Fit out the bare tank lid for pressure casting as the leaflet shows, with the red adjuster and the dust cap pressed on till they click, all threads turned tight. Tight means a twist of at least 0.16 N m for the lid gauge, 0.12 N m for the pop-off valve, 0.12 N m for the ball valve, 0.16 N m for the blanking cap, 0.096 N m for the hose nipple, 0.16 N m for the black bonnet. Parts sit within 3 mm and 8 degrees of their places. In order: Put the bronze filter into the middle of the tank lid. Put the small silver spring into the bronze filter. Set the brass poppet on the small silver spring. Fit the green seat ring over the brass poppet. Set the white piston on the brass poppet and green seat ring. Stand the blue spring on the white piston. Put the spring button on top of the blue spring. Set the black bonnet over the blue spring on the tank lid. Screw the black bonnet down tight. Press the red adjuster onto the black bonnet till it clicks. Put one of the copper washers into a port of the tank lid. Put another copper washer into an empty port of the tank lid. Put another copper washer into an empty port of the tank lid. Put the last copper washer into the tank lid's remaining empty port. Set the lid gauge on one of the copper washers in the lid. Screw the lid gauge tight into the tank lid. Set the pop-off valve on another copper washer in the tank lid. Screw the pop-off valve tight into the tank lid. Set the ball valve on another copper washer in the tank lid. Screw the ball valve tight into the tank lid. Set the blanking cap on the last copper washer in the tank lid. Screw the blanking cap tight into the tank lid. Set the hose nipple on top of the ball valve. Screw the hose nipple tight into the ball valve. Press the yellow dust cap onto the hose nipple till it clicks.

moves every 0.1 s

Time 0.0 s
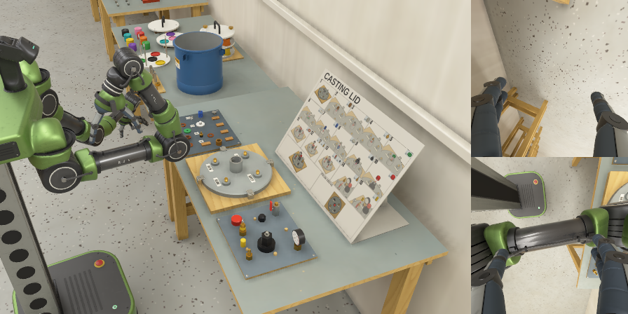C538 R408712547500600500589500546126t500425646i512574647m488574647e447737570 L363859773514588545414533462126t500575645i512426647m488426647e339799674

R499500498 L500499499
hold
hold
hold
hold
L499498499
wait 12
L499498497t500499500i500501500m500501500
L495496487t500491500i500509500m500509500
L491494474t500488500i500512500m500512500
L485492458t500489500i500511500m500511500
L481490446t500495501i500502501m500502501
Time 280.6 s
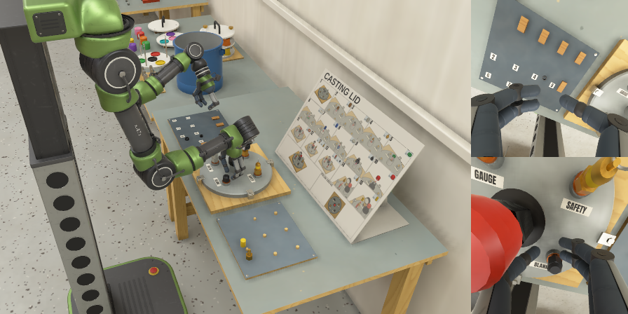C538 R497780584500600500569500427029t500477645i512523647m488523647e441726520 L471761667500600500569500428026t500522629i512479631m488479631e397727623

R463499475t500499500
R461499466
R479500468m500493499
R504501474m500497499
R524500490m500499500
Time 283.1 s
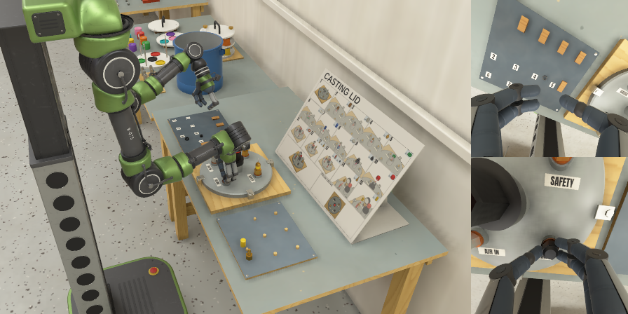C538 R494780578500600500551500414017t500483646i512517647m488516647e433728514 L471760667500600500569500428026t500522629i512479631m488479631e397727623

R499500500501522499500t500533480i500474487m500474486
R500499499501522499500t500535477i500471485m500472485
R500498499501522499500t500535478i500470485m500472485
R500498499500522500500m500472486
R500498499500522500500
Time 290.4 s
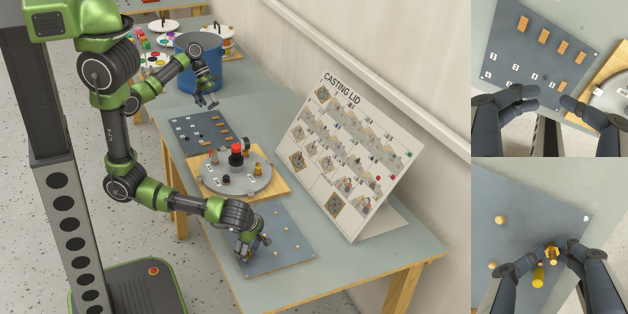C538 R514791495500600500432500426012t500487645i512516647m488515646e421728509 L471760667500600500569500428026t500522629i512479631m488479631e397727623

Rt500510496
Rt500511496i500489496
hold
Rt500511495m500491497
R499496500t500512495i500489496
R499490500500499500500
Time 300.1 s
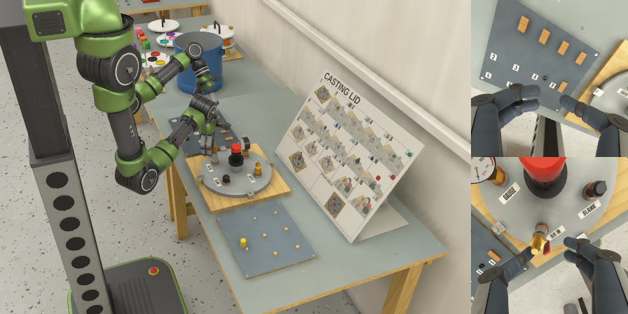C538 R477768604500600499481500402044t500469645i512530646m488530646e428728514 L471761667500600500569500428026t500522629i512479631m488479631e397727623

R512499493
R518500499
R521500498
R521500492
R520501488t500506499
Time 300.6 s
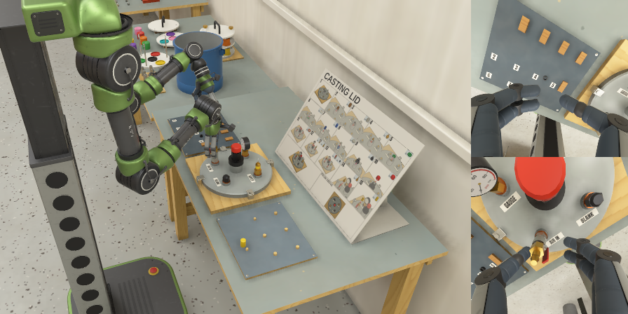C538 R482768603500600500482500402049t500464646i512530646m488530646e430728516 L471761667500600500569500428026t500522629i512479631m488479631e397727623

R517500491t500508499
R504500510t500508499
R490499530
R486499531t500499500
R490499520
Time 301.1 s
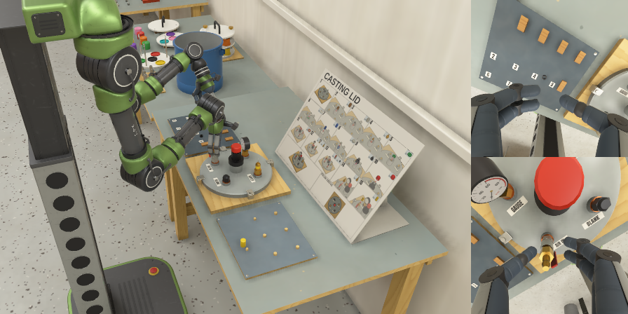C538 R484768607500600500481500402042t500471645i512530646m488530646e432727520 L471760667500600500569500428026t500522629i512479631m488479631e397727623

hold
hold
hold
R484500485
R471500474
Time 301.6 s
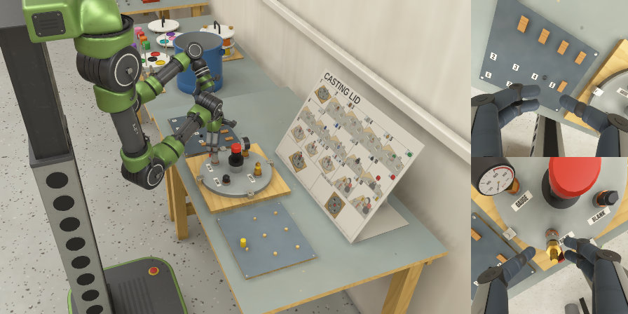C538 R482768609500600500481500402044t500470645i512530646m488530646e432727520 L471760667500600500569500428026t500522629i512479631m488479631e397727623

R477500473
R495499482
R512499494
R519500500
R521500498
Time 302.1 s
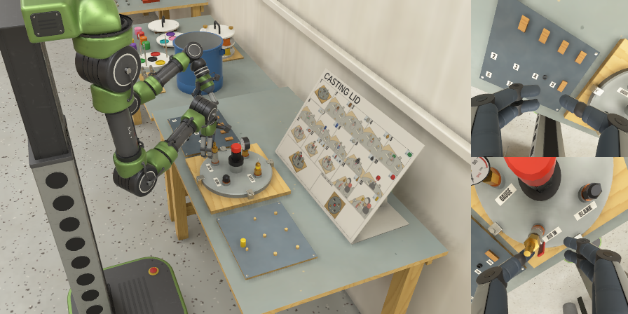C538 R478768603500600500482500402047t500466646i512530646m488530646e428728515 L471760667500600500569500428026t500522629i512479631m488479631e397727623

R522500492
R520501488
R517500491t500507499
R503500511t500507499
R487499528
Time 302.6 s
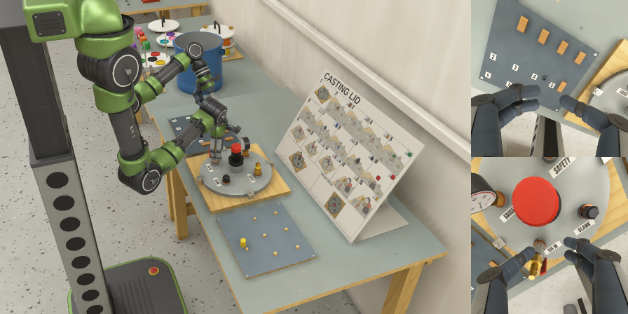C538 R486768601500600500481500402044t500470645i512530646m488530646e431728517 L471760667500600500569500428026t500522629i512479631m488479631e397727623

R470499518t500500501
R463499495t500498500
R476500482t500498500
R495499484t500499500
R512499493
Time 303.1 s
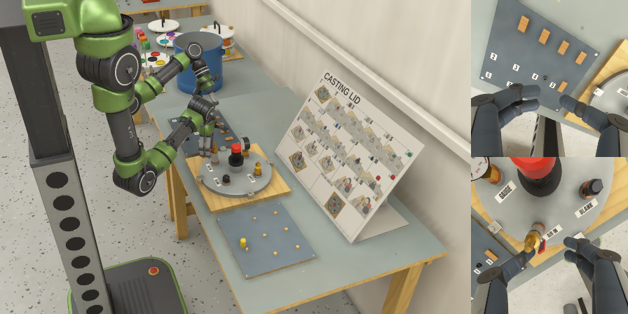C538 R477768602500600500481500402044t500469645i512530646m488530646e427728513 L471760667500600500569500428026t500522629i512479631m488479631e397727623

R518500500
R521500498
R521500492
R520501488t500506499
R517500491t500507499
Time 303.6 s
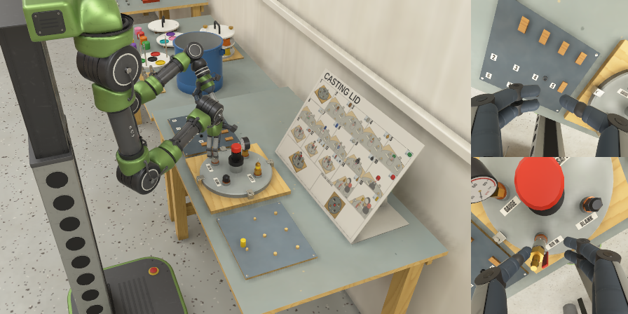C538 R484768602500600500482500402049t500464646i512530646m488530646e430728516 L471761667500600500569500428026t500522629i512479631m488479631e397727623

R503500510t500508499
R487499527
R470499518t500499500
R463499496
R476500482
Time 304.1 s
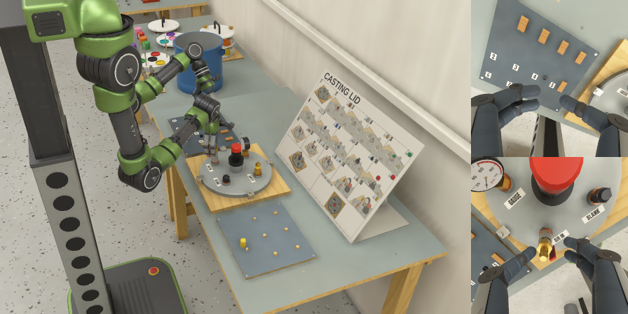C538 R479768606500600499481499402043t500470645i512530646m488530646e429728517 L471761667500600500569500428026t500522629i512479631m488479631e397727623

R495499484
R512499493
R518500500
R521500498
R521500492t500504500
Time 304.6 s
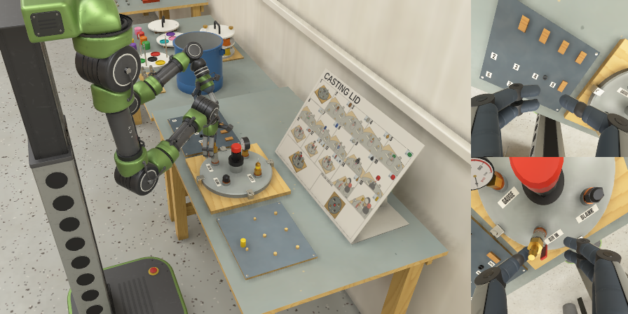C538 R480768603500600500482500402049t500464646i512530646m488530646e429728515 L471760667500600500569500428026t500522629i512479631m488479631e397727623

R520500488t500506500
R517500491t500507499
R504500510t500508499
R487499527t500504499
R470499518t500499500
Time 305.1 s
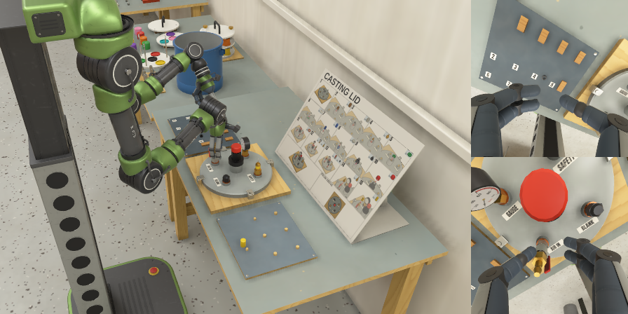C538 R485768604500600500481500402042t500471645i512530646m488530646e431728518 L471760666500600500569500428026t500522629i512479631m488479631e397727623

R463500496
R476500482
R495499484
R512499493
R518500499
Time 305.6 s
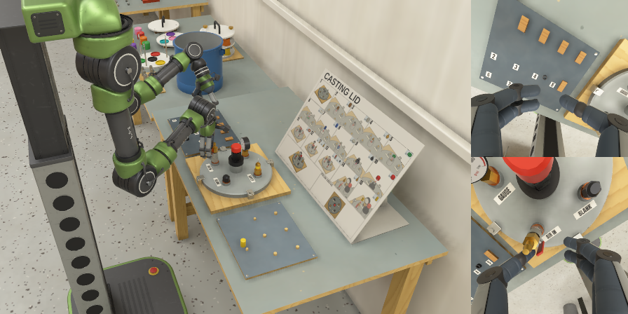C538 R477768602500600500481500402045t500468645i512530646m488530646e428728514 L471760667500600500569500428026t500522629i512479631m488479631e397727623

R521500498
R521500492t500504500
R520501488
R517500491t500507499
R503500510t500508499
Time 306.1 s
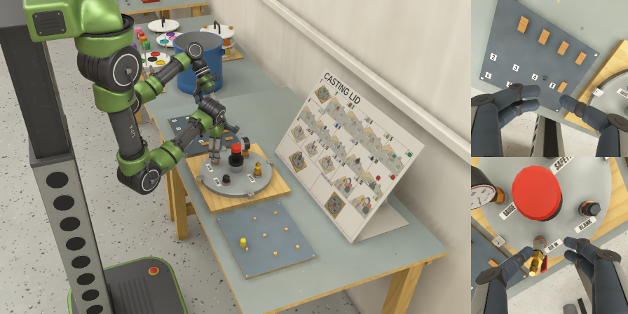C538 R486769601500600500481500402046t500467646i512530646m488530646e430728516 L471761667500600500569500428026t500522629i512479631m488479631e397727623

R487499528t500505499
R470499518t500500501
R463499496t500498500
R476500482
R496499484
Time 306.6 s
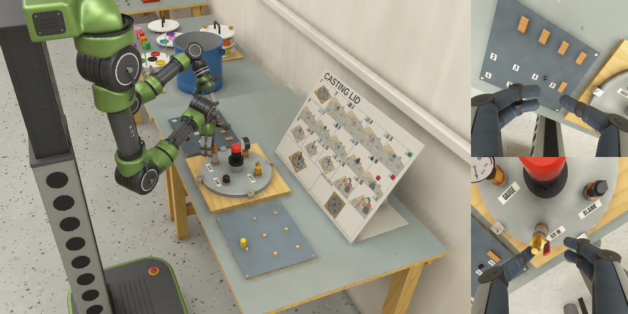C538 R477769604500600499481500402044t500470645i512530646m488530646e428728514 L471761667500600500569500428026t500522629i512479631m488479631e397727623

R512499493t500499500
R518500499
R520500497
R521500491t500504500
R520501488
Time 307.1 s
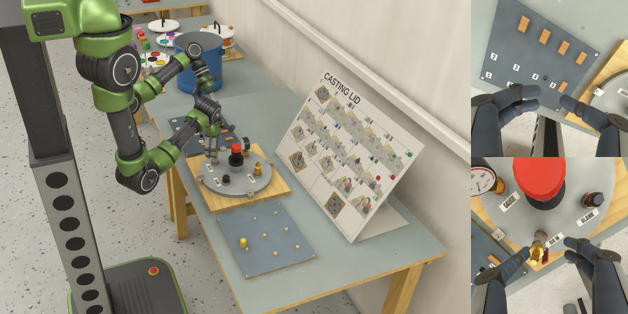C538 R482768603500600500482500402050t500463646i512530646m488530646e429728516 L471761667500600500569500428026t500522629i512479631m488479631e397727623

R517500491t500508499
R504500511t500508499
R490499530
R486499532t500499500
hold
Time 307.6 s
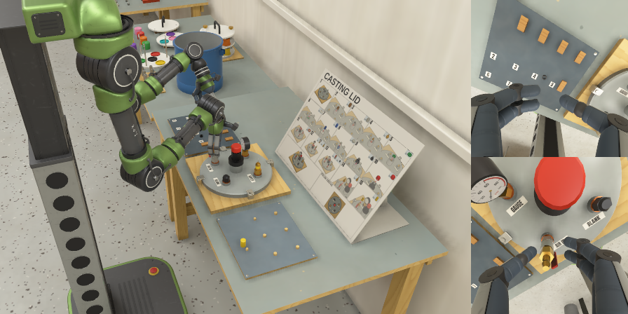C538 R484769607500600500481500402042t500471645i512530646m488530646e432727520 L471760667500600500569500428026t500522629i512479631m488479631e397727623

hold
hold
hold
hold
hold
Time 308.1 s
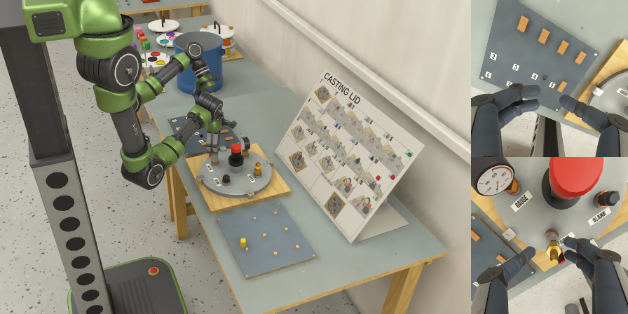C538 R483769609500600500481500402044t500469645i512530646m488530646e432727521 L471760667500600500569500428026t500522629i512479631m488479631e397727623

R483500486
R471500475
R477500474
R495499482
R512499494
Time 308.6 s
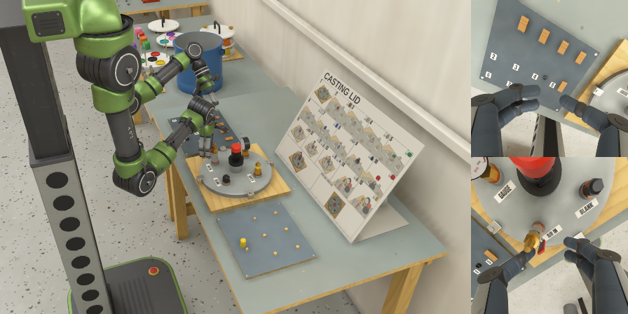C538 R477769602500600500481500402044t500469645i512530646m488530646e427728513 L471760667500600500569500428026t500522629i512479631m488479631e397727623

R519500500
R521500498
R521500491
R520500488t500506499
R517500491t500507499
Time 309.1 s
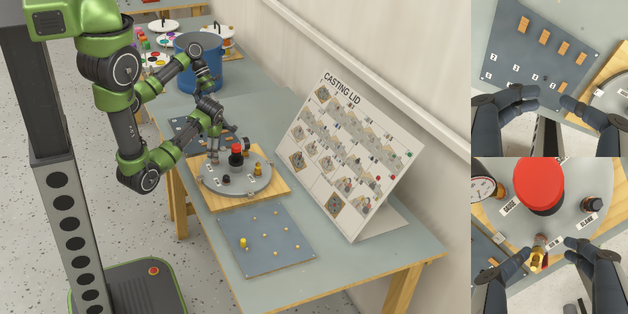C538 R484769601500600500482500402049t500464646i512530646m488530646e430728516 L471761667500600500569500428026t500522629i512479631m488479631e397727623

R503500511t500508499
R487499528t500504500
R470499518t500500501
R463499496t500498500
R475500482t500498500
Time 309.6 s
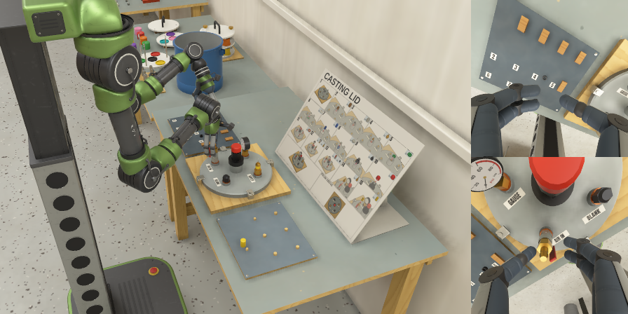C538 R479769606500600499481499402043t500470646i512530646m488530646e429728516 L471761667500600500569500428026t500522629i512479631m488479631e397727623

R495499484
R512499493
R519500500
R521500498
R521500491
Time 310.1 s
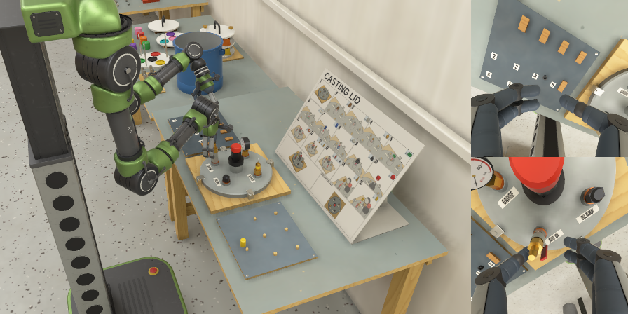C538 R481769603500600500482500402049t500464646i512530646m488530646e429728515 L471760667500600500569500428026t500522629i512479631m488479631e397727623

R520500488t500506499
R517500491t500507499
R503500511t500508499
R487499527t500504500
R470499518t500499500
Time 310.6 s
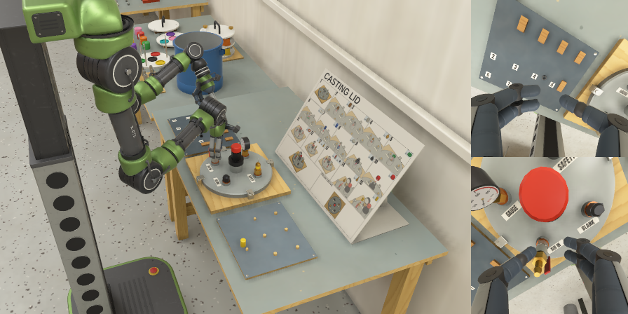C538 R485769604500600500481500402042t500471645i512530646m488530646e431728518 L471760666500600500569500428026t500522629i512479631m488479631e397727623

R463499495
R476500482
R495499484
R512499493
R518500500
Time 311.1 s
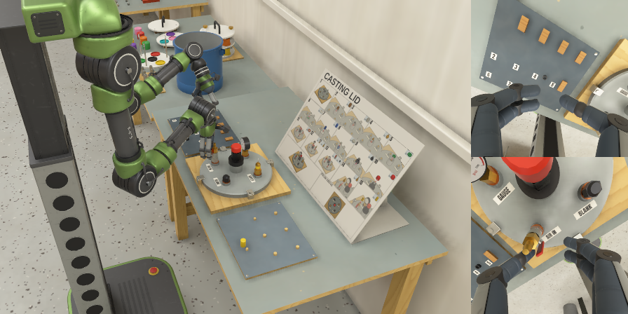C538 R477769602500600500481500402045t500468645i512530646m488530646e428728514 L471760667500600500569500428026t500522629i512479631m488479631e397727623

R521500498
R521500492t500504500
R520500488t500506500
R517500491t500507500
R503500510t500508499
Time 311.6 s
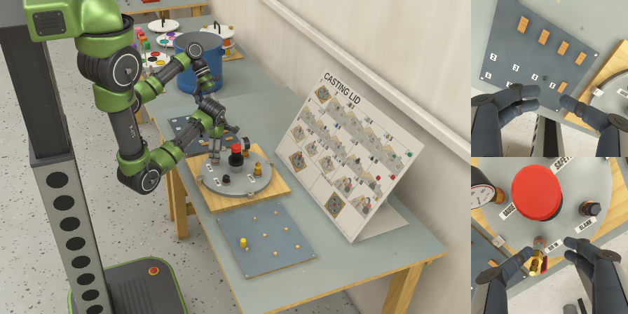C538 R486769601500600500481500402046t500467646i512530646m488530646e430728516 L471761667500600500569500428026t500522629i512479631m488479631e397727623

R487499527t500504499
R470499518t500500499
R463500496t500498500
R476500482
R496499484
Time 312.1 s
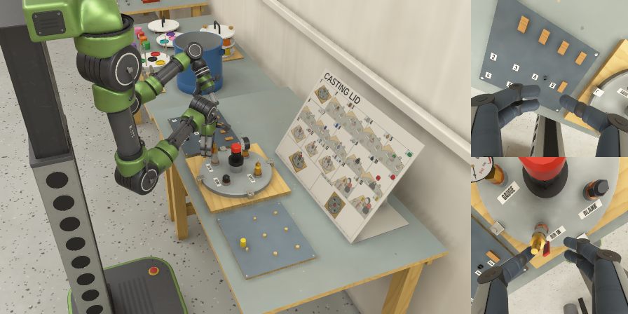C538 R477769604500600499481499402043t500470645i512530646m488530646e428728514 L471761667500600500569500428026t500522629i512479631m488479631e397727623

R512499493
R518500500
R521500498
R521500491
R520500488t500506500
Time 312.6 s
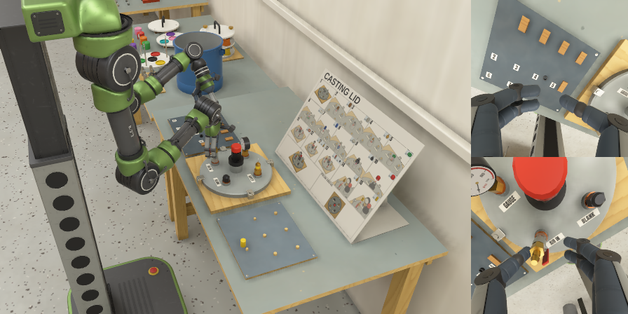C538 R482769603500600500482500402049t500464646i512530646m488530646e429728516 L471761667500600500569500428026t500522629i512479631m488479631e397727623

R517500491
R503500510t500507499
R487499527
R470499518t500500499
R463499496t500498500
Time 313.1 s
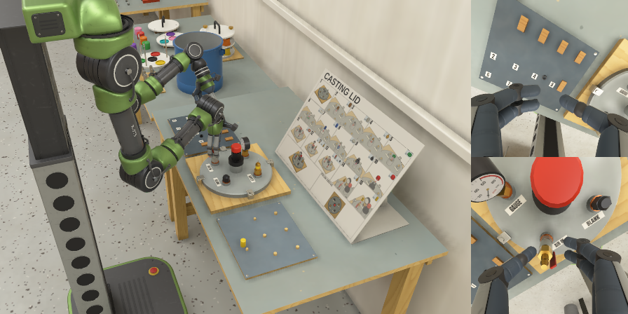C538 R482769606500600500481500402042t500471645i512530646m488530646e431728519 L471760667500600500569500428026t500522629i512479631m488479631e397727623

R476500482
R496500484
R512500493
R518500500
R521500498
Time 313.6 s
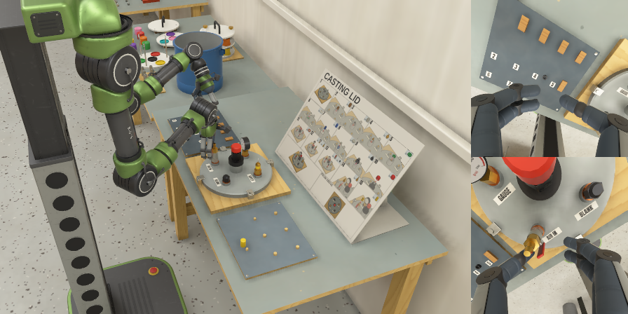C538 R478769602499600500482500402046t500468645i512530646m488530646e428728514 L471760667500600500569500428026t500522629i512479631m488479631e397727623

R523500492
R526500488t500504500
R520500490t500507500
R504500509t500509499
R489499530t500503500
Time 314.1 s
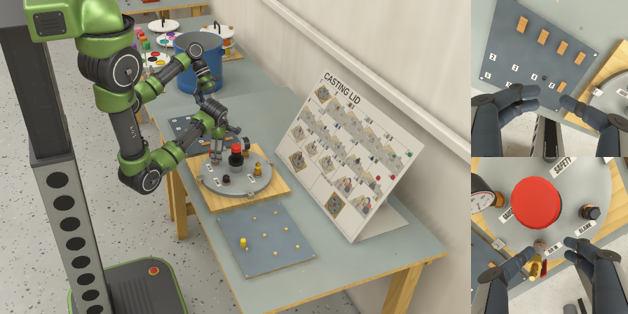C538 R487769601500600500481500402044t500470646i512530646m488530646e431728517 L472760667500600500569500428026t500522629i512479631m488479631e397727623

R484499532t500499500
hold
hold
hold
hold
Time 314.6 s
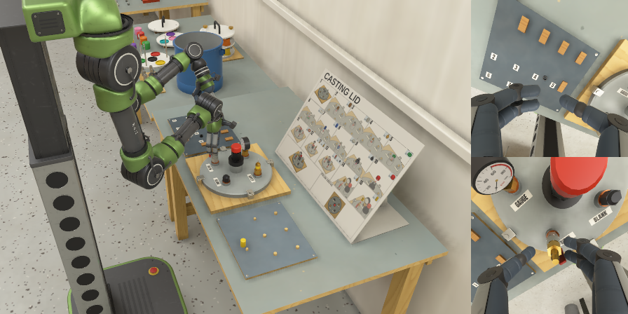C538 R483769609500600499481499402044t500469646i512530646m488530646e432727521 L471761667500600500569500428026t500522629i512479631m488479631e397727623

hold
R499499499
hold
R499499500
hold
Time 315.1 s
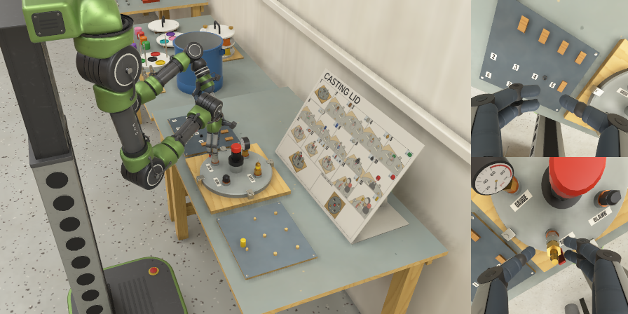C538 R483769609500600500481500402044t500469646i512530646m488530646e432727521 L471760667500600500569500428026t500522629i512479631m488479631e397727623

hold
hold
R499499499500496500500t500505500i500495500m500495500
R499499499500491500500
R499499499500485500500t500505500
R499500499501481500500t500505500i500495500m500501500
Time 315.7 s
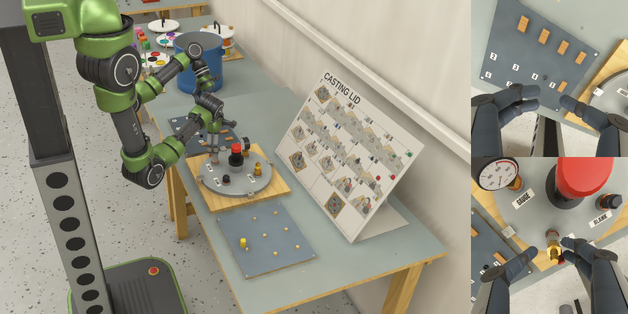C538 R483769609500600499490500401036t500473646i512526646m488527647e433727521 L471760667500600500569500428026t500522629i512479631m488479631e397727623

R499500498501479500500t500504498i500497499m500497499
R499500498500478500500t500516495i500488497m500487497
R499499498500478500500t500526489i500480493m500477493
R499499498500478500500t500497502i500502501m500501501
R499499499500478500500i500507503m500504502
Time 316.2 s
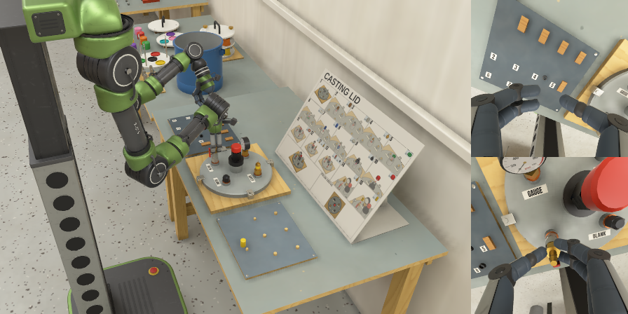C538 R482769609500600500521500402013t500487642i512515644m488518645e435727523 L471760667500600500569500428026t500522629i512479631m488479631e397727623

R499499498500477500500t500487504i500509503
R499499498500477500500t500494502i500504501
R499499498500478501500t500499500i500501500
R499499498500478501500i500499500
R499499498500478500500
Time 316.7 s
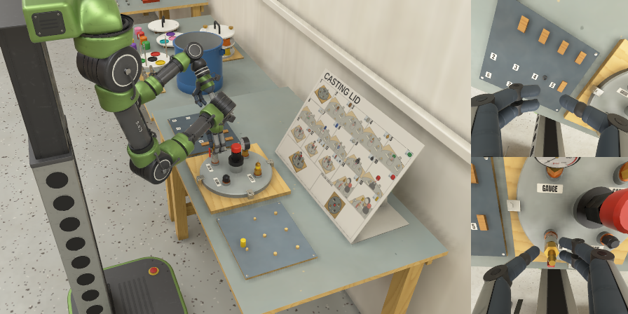C538 R482769608500600500551500414029t500476646i512523647m488522647e438726526 L471760667500600500569500428026t500522629i512479631m488479631e397727623

R499499498500477500500
R498500498500477500500
R499500498500478500500
R499500498500479500500
R499499498500481500500
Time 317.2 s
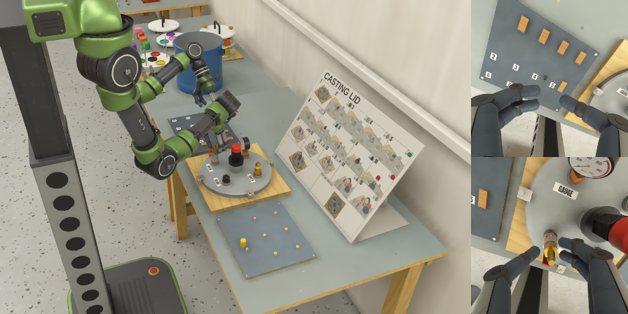C538 R482769608501600500576500435029t500477645i512522647m488522647e441724530 L471760667500600500569500428026t500522629i512479631m488479631e397727623

R499499498500484500500
R499499499500490500500
hold
hold
Rt500504500i500496500m500496500
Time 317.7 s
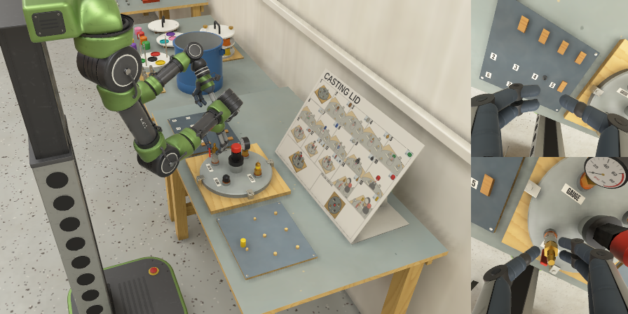C538 R482769608500600500585500447029t500477645i512522647m488522647e443724531 L471760667500600500569500428026t500522629i512479631m488479631e397727623

Rt500505500i500495500m500495500
R500499499t500505500i500495500m500495500
Rt500505500i500495500m500495500
Rt500505500i500495500m500495500
Rt500505500i500495500m500495500
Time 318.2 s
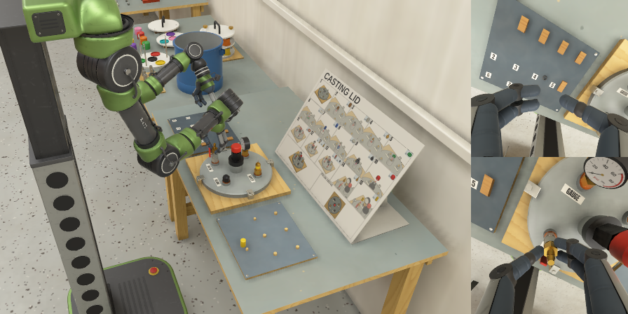C538 R482769608500600500585500447014t500484646i512515647m488516647e443724532 L471760667500600500569500428026t500522629i512479631m488479631e397727623

Rt500501500i500494500m500500499
Rt500507497i500494498m500494498
Rt500521489i500484492m500482492
Rt500532480i500475486m500473487
R499499499500501500500t500526485i500481490m500478490
R499499499500507500500t500526485i500480490
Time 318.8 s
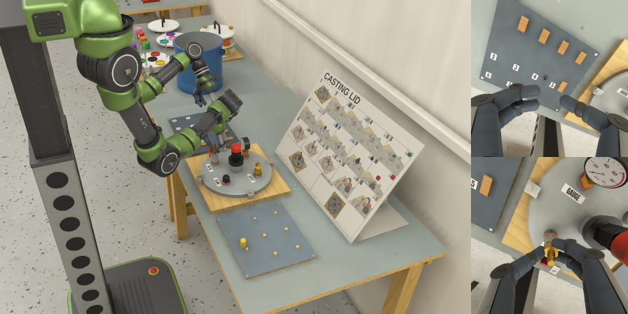C538 R482770608500600500584499446009t500487644i512512646m488514646e443724532 L471760667500600500569500428026t500522629i512479631m488479631e397727623

R500498499500513500500t500529483i500477488m500476488
R500498498501518500500t500532480i500475486m500473486
R500498498501520500500i500474486
R500498498501522500500t500533479m500472486
R500498498500521500500
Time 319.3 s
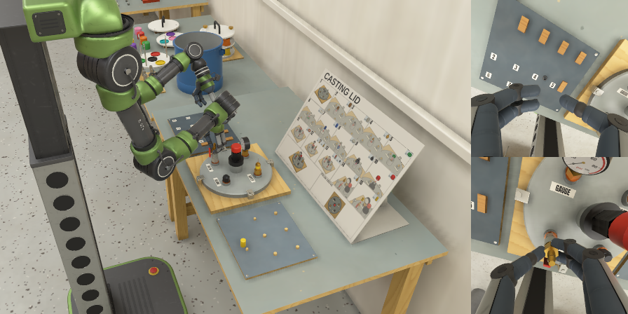C538 R482770608501600500568500426008t500487644i512511646m488514646e440725528 L471760667500600500569500428026t500522629i512479631m488479631e397727623

R499498498500515501500
hold
hold
R499498498500502500500
hold
